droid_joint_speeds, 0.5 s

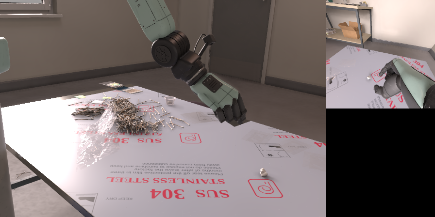R joints 54 69 3 81 23 -18 25, 465 -553 615, 51 -4 -86, -7 -100 0, 17, tips 15 25 124, 15 69 125, 6 44 74, -10 40 66, -22 39 59. Camera -220 -987 893, 67 67 -31, 71 -70 3

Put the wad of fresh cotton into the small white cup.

[-0.68, 0.70, -1.42, -0.77, 0.93, 0.86, 0.52, 0.76, 0.000, 0.000, 0.000, 0.000, 0.000, 0.000, 0.000, 0.000, 0.000, 0.000, 0.000, 0.000, 0.000, 0.000, 0.000]
